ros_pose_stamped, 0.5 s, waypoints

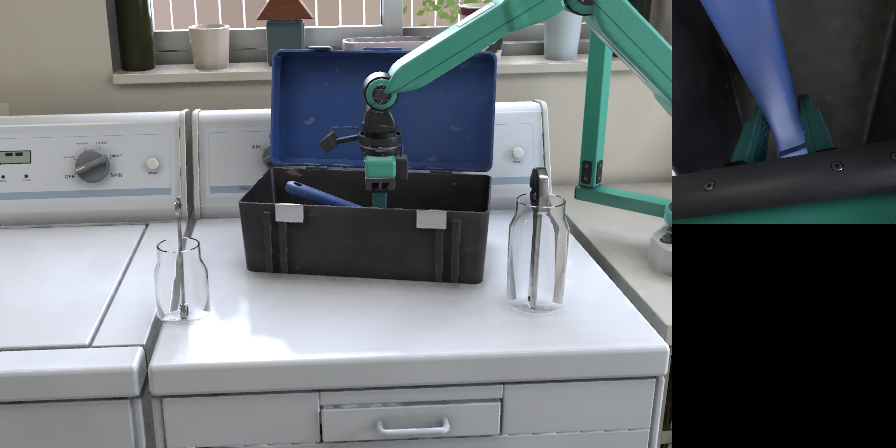R 380 -397 72, 1 -1 -100, -76 -65 0, 30. Camera 1419 468 551, -69 -64 -33, -67 74 -2
pose: {position: {x: 0.3804, y: -0.3969, z: 0.0721}, orientation: {x: 0.909, y: -0.417, z: 0.005, w: 0.002}}
gripper: {position: 0.0299}

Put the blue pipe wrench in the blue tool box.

pose: {position: {x: 0.3675, y: -0.3813, z: 0.1929}, orientation: {x: 0.909, y: -0.417, z: 0.004, w: 0.001}}
gripper: {position: 0.0196}
